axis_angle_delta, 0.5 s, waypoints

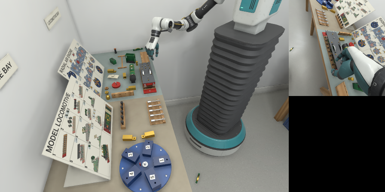R 447 -361 967, -9 2 -100, 96 28 -8, 19, tips 15 23 124, 16 70 125, 6 44 75, -10 40 66, -21 39 60. Base. Camera 1097 459 1553, -40 -62 -67, -80 60 -8

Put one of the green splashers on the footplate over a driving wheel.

position: -8.2 -1.1 -1.0; rotation: -0.05 -0.06 -1.00 28.7; gripper: 1.9; thumb: 0.0 0.0 0.0; index: 0.0 0.0 0.0; middle: 0.0 0.0 -0.1; ring: 0.0 0.0 -0.1; little: 0.0 0.0 0.0
base: 0.0 0.0 0.0
